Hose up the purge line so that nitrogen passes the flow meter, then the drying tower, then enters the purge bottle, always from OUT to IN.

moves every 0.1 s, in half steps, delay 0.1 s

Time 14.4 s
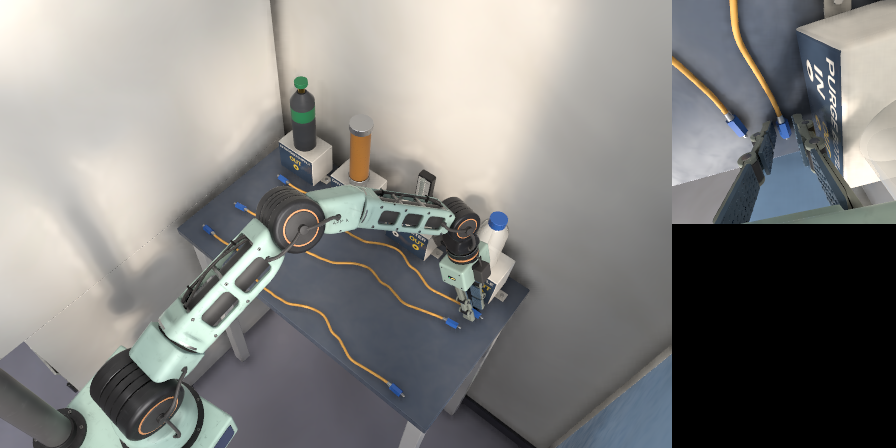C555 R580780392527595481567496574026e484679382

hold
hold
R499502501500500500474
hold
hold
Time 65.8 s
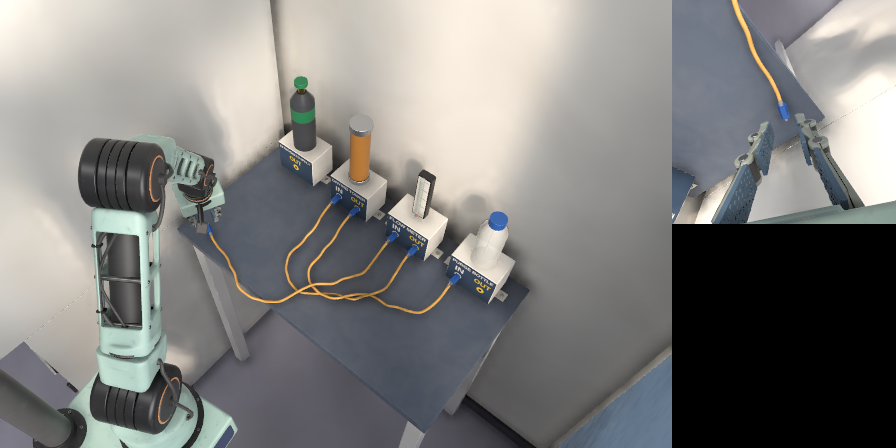C555 R425767446487595528409500458032e434635368

hold
R500522506
R497544508500498500500
R496552510
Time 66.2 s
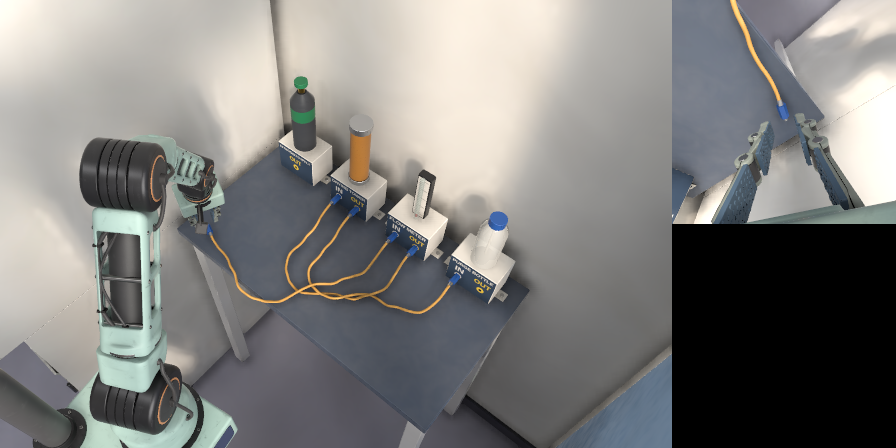C555 R425770447487595528409500458032e435637372

R498546507
R498536504
R498528504
R499516501
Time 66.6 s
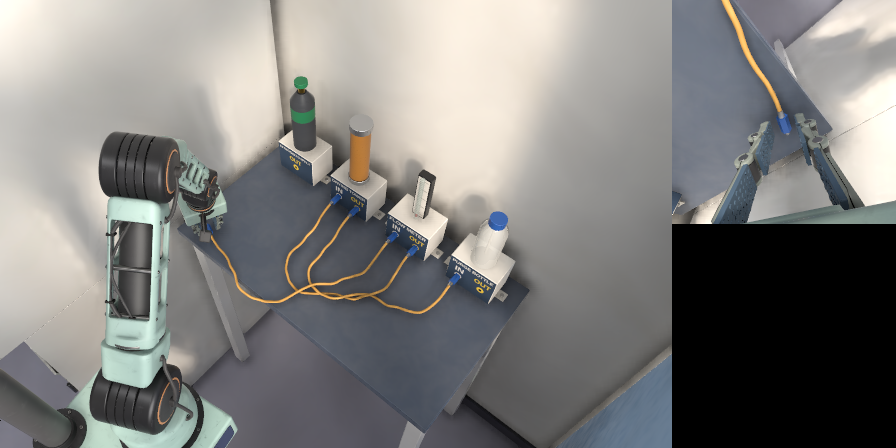C555 R425779448487595528410500457032e437642378

R500508500
hold
hold
R500502500500500500490
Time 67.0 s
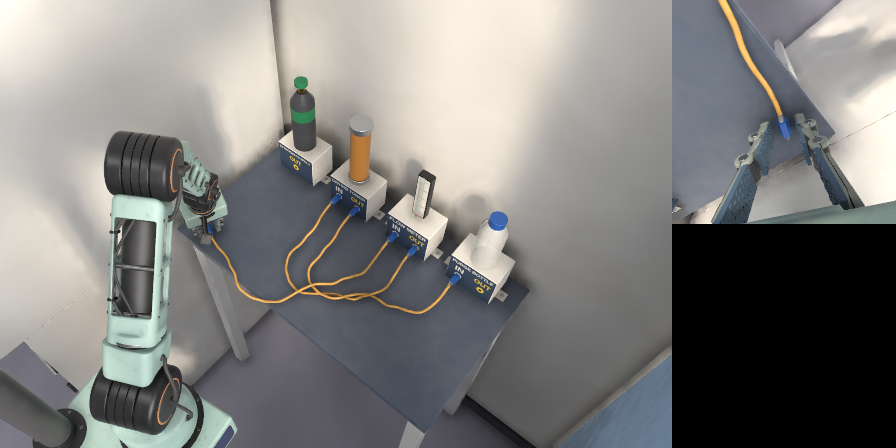C555 R424781449486595528410500457032e437642378

R500502500500500500490
R500502500500500500490
R500502500500500500477
hold
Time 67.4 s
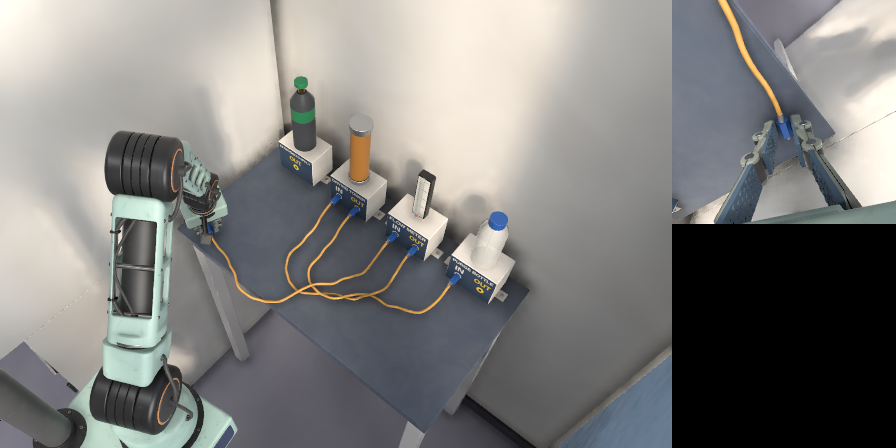C555 R424781449486595528410500457016e437643379

hold
hold
hold
hold
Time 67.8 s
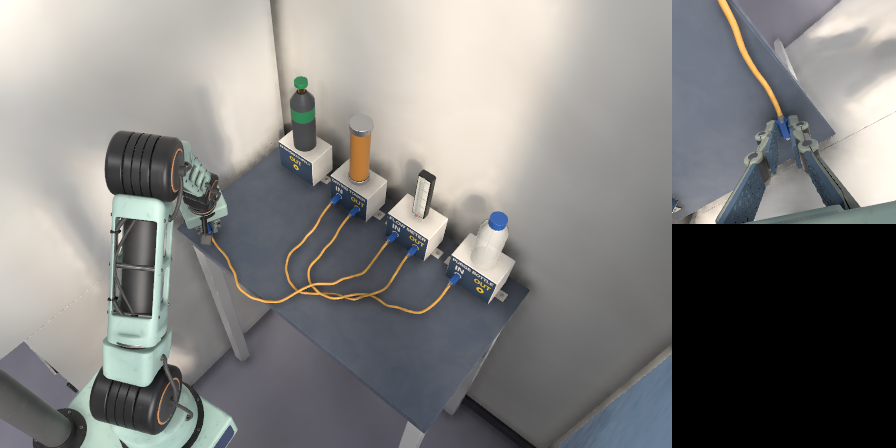C555 R424781449486595528410500457015e437643379

hold
R504482502500506500500
R511464506500514500500
R520452515500522500500
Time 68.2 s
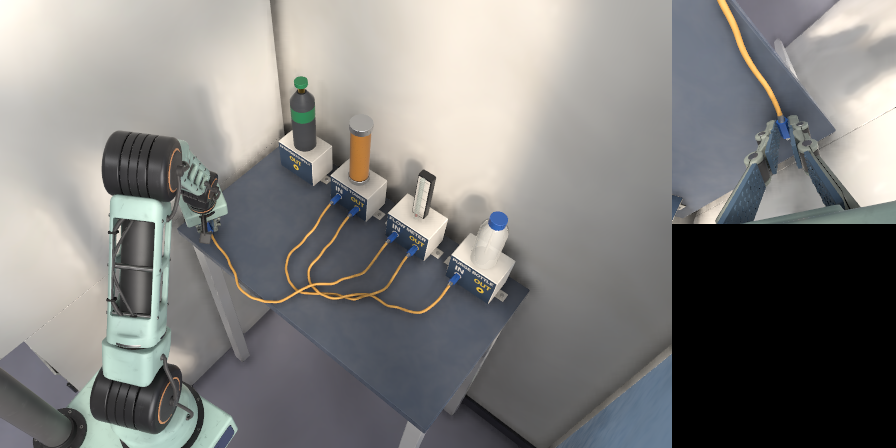C555 R426777449488595529408500461015e435640376

R529452525500532500500
R538462530500536500500
R545474535500536500500
R552484539500536500500
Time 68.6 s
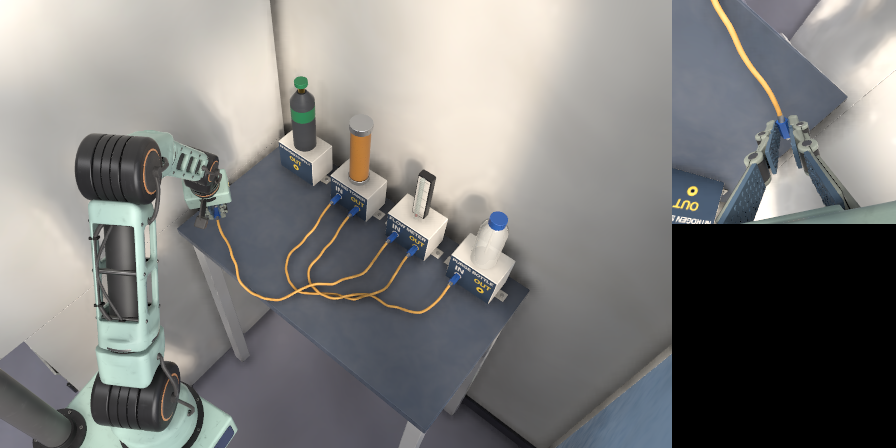C555 R433769455495595531401499486015e430638374

R552494539499534499500
R550500541500534497500
R550504541501536499500
R553504541501536499500
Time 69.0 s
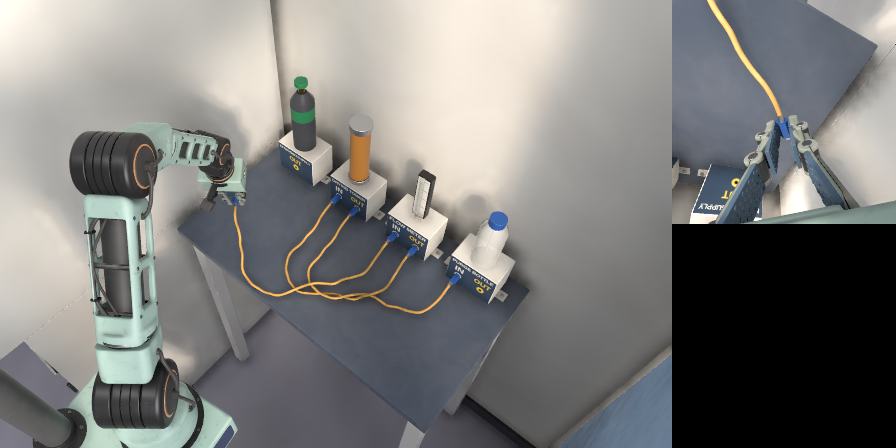C555 R445768464504595530401500512015e426642380

R554504542500536500500
R551506542500536500500
R550506541501536499500e479536536
R549506542501536499500e479542539
